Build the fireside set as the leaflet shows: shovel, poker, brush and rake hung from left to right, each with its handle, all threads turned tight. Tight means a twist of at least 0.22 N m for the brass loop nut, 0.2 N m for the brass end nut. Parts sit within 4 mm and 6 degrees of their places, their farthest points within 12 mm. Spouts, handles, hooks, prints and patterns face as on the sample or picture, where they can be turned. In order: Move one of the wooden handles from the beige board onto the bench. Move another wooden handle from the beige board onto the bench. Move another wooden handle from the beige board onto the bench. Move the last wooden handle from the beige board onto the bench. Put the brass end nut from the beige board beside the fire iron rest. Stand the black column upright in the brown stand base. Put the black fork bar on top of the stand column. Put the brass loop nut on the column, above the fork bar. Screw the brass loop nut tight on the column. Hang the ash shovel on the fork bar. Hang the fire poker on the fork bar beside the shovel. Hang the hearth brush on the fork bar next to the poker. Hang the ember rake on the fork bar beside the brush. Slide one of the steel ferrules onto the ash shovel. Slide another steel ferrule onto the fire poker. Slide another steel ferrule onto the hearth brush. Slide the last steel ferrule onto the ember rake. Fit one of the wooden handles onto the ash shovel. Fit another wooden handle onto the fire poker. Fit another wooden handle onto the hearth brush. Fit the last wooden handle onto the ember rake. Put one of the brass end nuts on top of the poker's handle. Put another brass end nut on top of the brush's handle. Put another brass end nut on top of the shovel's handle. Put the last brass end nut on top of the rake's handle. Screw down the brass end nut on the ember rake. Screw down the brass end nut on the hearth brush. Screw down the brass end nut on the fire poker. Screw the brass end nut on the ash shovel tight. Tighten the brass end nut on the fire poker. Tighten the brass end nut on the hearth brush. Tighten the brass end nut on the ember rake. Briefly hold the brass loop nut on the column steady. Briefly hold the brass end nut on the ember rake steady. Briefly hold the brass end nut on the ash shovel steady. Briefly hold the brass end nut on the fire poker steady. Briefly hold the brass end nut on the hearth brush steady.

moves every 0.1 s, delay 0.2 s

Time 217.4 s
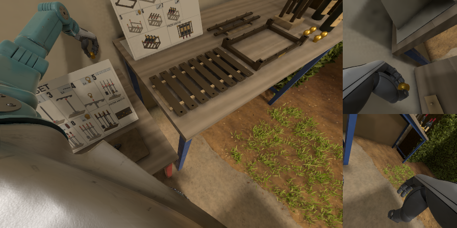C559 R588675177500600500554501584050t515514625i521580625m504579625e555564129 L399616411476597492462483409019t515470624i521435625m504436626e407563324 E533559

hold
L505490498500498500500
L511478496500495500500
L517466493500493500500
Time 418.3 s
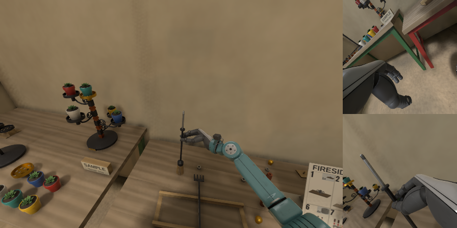C531 R517610382404526512513501599003t516536624i523552626m504554625e584607284 L399683206500600500527500404049t515485624i521421626m504421625e440584148 E485531

R536487492499516499500
R535488492499516499500
R532489493498515499500
R525491495499511499500
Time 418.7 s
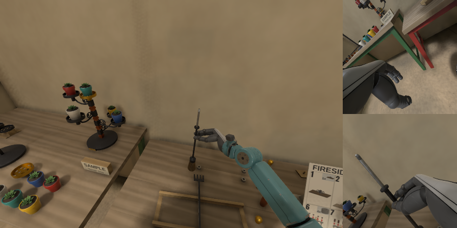C531 R533605379410528534536502593003t516535624i525552626m504554625e589611273 L399683206500600500527500404049t515485624i521421626m504421625e440584148 E485531

R517494497499508499500
R508497498i495484493
hold
R500500500
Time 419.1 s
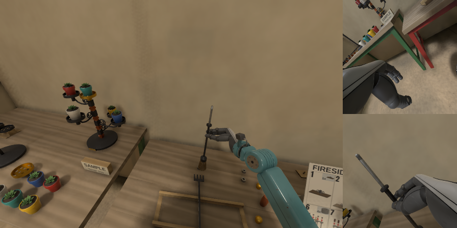C531 R544601377418530548551502586003t516535624i525552626m504554625e586614267 L399683206500600500527500404049t515485624i521421626m504421625e440584148 E485531

hold
B499500499
B494502495
B484506488
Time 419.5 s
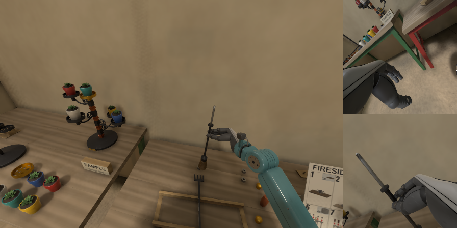C531 R545601377418530549552503585003t516535624i525551626m504554625e586615266 L399683206500600500527500404049t515485624i521421626m504421625e440584148 E485531

Rt503522491i495484492 B473510479
B462513470
B454516463
Rt506522492i502487495 B447519458
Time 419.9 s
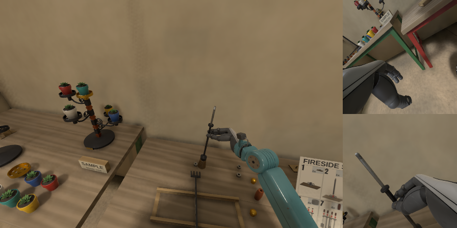C531 R545601377418530549552503585003t516535624i522552626m504555626e586614266 L399683206500600500527500404049t515485624i521421626m504421625e440584148 E485531

B443522455
B440523453
Rt504522491i500484493m501495498 B440523452
B442522454
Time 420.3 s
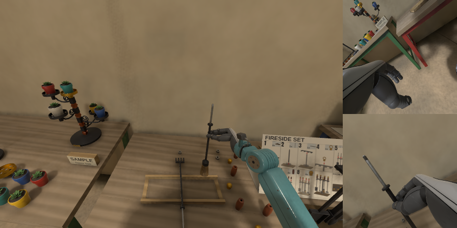C531 R545601377418530549552503585002t515536624i520553626m504553625e586615266 L399683206500600500527500404049t515485624i521421626m504421625e440584148 E485531

B447520457
B453518462
B460515468
B469511475
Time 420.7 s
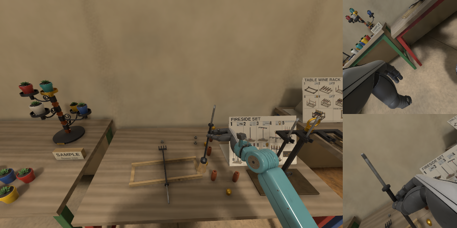C531 R545601377418530549552502585002t515536624i520553626m505554626e586615267 L399683206500600500527500404049t515485624i521421626m504421625e440584148 E485531

B480507484
B491503492
B499500492
B503499480
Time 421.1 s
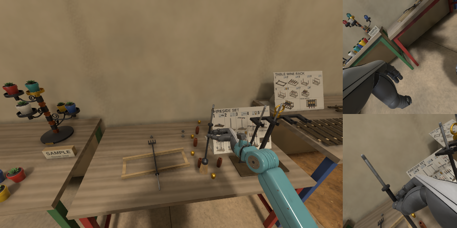C531 R545601377418530549552502585002t515536624i520553626m505554626e586615267 L399683206500600500527500404049t515485624i521421626m504421625e440584149 E485531

B504500464
B504500449
B504500439
B504500434
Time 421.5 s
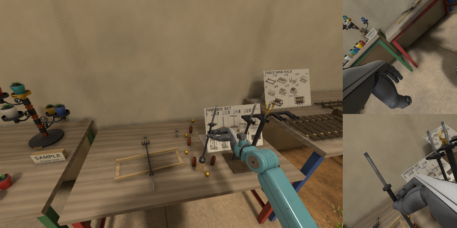C531 R545601377418530549552503585002t515536624i520553626m505554626e586615266 L399683206500600500527500404049t515485624i521421626m504421625e440584148 E485531

B504500433
B504500437
B504501446
B503501459
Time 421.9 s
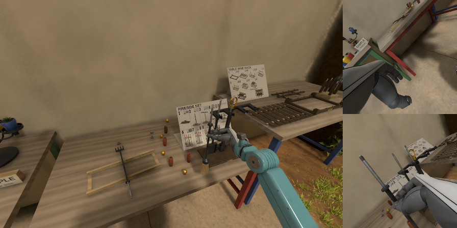C531 R545601377418530549552503585002t515536624i520553626m505554626e586615266 L399683206500600500527500404049t515485624i521421626m504421625e440584148 E485531

B502500474
hold
hold
hold
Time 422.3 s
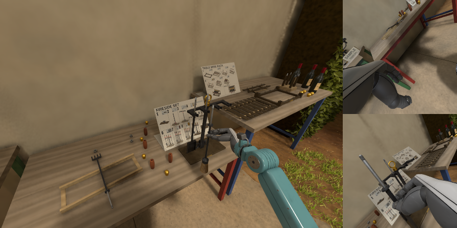C531 R545601377418530549552503585002t515536624i520553626m505554626e586615266 L399683206500600500527500404049t515485624i521421626m504421625e440584148 E485531

hold
hold
R501500501
R506500506500503500500
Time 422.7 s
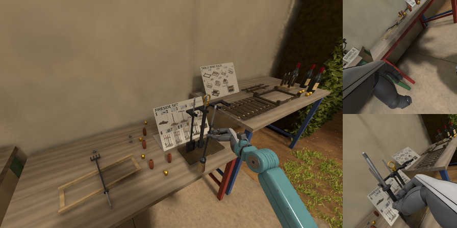C531 R545601377418530549552503585002t515536624i520553626m505554626e586615267 L399683206500600500527500404049t515485624i521421626m504421625e440584148 E485531

R513500513500507499500
R521501521499512499500
R527502528499515499500
R530503531499516499500
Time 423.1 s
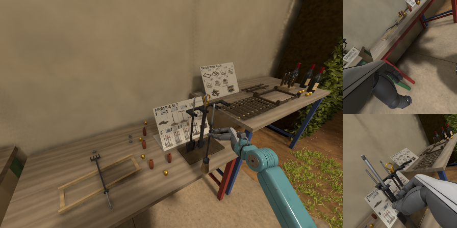C531 R547601380421531553556502583002t515536624i520553626m505554626e584615268 L399683206500600500527500404049t515485624i521421626m504421625e440584148 E485531

R531502532499517498500
R531502533499518498500
R531502533499518498500
R531502533499517498500e480488528
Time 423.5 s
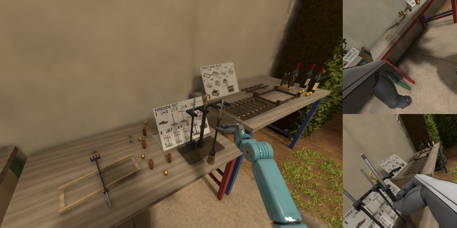C531 R560602393435533569573503568002t515536624i520553626m505554626e576614276 L399683206500600500527500404049t515485624i521421626m504421625e440584148 E485531

R528502533499516499500e489484529
R517501532499513499500e490482528
R505500530500508499500
R496499524500504499500e491484521
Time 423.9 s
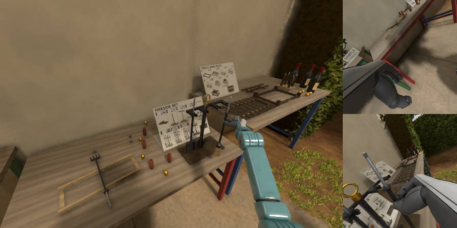C531 R574604408454535581587502549002t515536624i520553626m505554626e568609287 L399683206500600500527500404049t515485624i521421626m504421625e440584148 E485531

R493499517e498488515
R495498509e501493508
Rt505521492m500493496
hold
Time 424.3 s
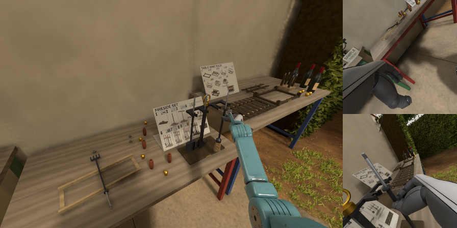C531 R574604418461536585591501542002t515536624i520553626m505554626e565603296 L399683206500600500527500404049t515485624i521421626m504421625e440584148 E485531

hold
R496499506499502498500
R491499513499504497500e489488512
R489498515500503497500e492486514
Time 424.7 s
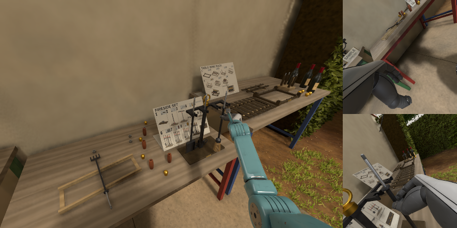C531 R573604419461536585591501542002t515536624i520553626m505554625e565602297 L399683206500600500527500404049t515485624i521421626m504421625e440584148 E485531

R491498514500502498500e495486513
R492499514
R492500514
R493500513
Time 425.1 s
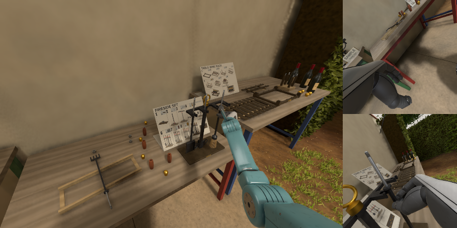C531 R570604425466538586593498538002t516536624i520553626m505554625e562597302 L399683206500600500527500404049t515485624i521421626m504421625e440584148 E485531

R494501511
R497504506
R499506502
R500505500
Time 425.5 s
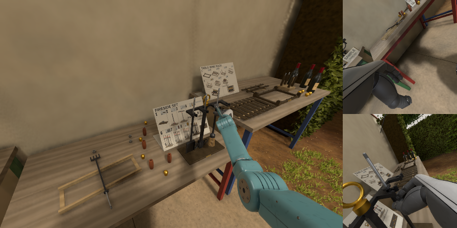C531 R567604430466538586593498538002t516536624i520553626m505553625e559591307 L399683206500600500527500404049t515485624i521421626m504421625e440584148 E485531

R500501499
hold
Rm500495497
hold
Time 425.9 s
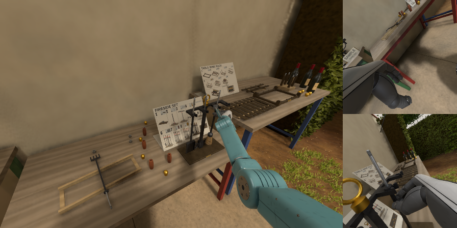C531 R567606431466538586593498538002t516536624i520553626m505553625e559590308 L399683206500600500527500404049t515485624i521421626m504421625e440584148 E485531

hold
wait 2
R499499501
hold
Rt503521492m500495498
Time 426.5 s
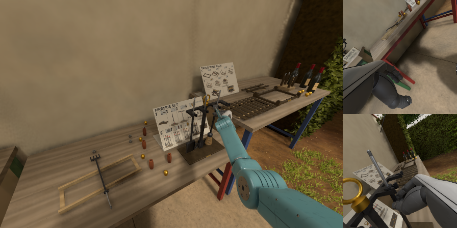C531 R567606431466538586593498538002t516536624i520553626m504554625e559590308 L399683206500600500527500404049t515485624i521421626m504421625e440584148 E485531

hold
hold
hold
Rt503516494i500488495m500496498
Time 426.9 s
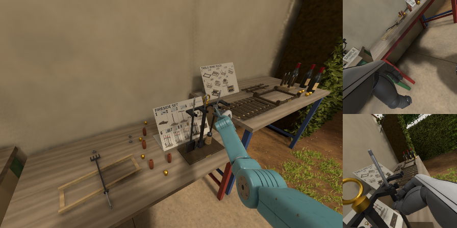C531 R566606431466538586593498538002t515536624i520553626m504554625e558590308 L399683206500600500527500404049t515485624i521421626m504421625e440584148 E485531

Rt501506499i500496499m500499500
Rt500499500i500501500m500501500
Rt500499500i499501500m500501500
Rt500499500i499502500m500502500
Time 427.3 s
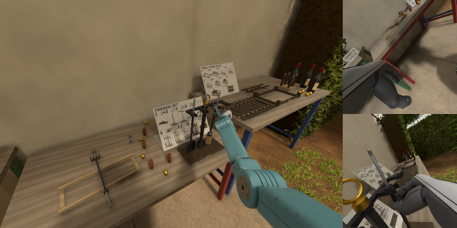C531 R566606431466538586593498538004t515535625i521553626m504554625e558590308 L399683206500600500527500404049t515485624i521421626m504421625e440584148 E485531

Rt500498500i499502500m500503500
Rt500495500i500507500m500506500
Rt500491500i500512500m500510500
Rt500494500i501510499
